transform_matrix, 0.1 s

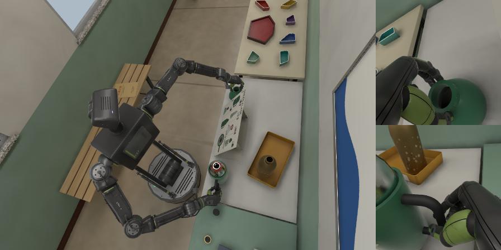R 524 40 93, -21 68 -70, 96 29 -1, 2, tips 15 35 124, 16 60 126, 6 44 74, -9 40 66, -21 39 60. L 305 753 87, 1 0 -100, -72 -69 0, 51, tips 16 -13 124, 24 -79 125, 6 -78 125, -10 -40 59, -21 -40 54. Base. Camera 701 -77 1327, -40 28 -87, 83 52 -21
right matrix: -0.195 0.958 -0.211 0.524 0.670 0.287 0.685 0.040 0.716 -0.008 -0.698 0.093; gripper: 0.002; thumb: 0.015 0.035 0.124; index: 0.016 0.060 0.126; middle: 0.006 0.044 0.074; ring: -0.009 0.040 0.066; little: -0.021 0.039 0.060
left matrix: 0.691 -0.722 0.008 0.305 -0.722 -0.692 -0.003 0.753 0.008 -0.004 -1.000 0.087; gripper: 0.051; thumb: 0.016 -0.013 0.124; index: 0.024 -0.079 0.125; middle: 0.006 -0.078 0.125; ring: -0.010 -0.040 0.059; little: -0.021 -0.040 0.054
base: 0.000 0.000 0.000

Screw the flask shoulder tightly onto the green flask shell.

right matrix: -0.195 0.958 -0.211 0.524 0.670 0.287 0.685 0.040 0.717 -0.007 -0.697 0.093; thumb: 0.015 0.034 0.124; index: 0.015 0.060 0.126; middle: 0.006 0.044 0.073; ring: -0.009 0.040 0.065
left matrix: 0.692 -0.722 0.008 0.305 -0.722 -0.692 -0.003 0.753 0.008 -0.004 -1.000 0.097; gripper: 0.036; thumb: 0.016 -0.031 0.122; index: 0.023 -0.070 0.124; middle: 0.006 -0.068 0.123; ring: -0.010 -0.041 0.058; little: -0.021 -0.040 0.052
